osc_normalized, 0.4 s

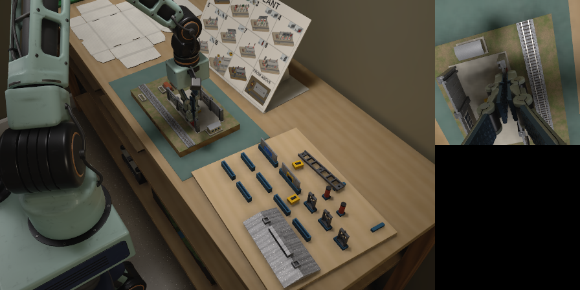R 430 249 73, 0 0 -100, -100 1 0, 2. Base. Camera 22 -524 871, 37 58 -73, 83 -55 -2

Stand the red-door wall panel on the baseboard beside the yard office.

[-0.001, 0.004, -0.003, 0.000, 0.000, 0.000, 0.76, 0.000, 0.000, 0.000]
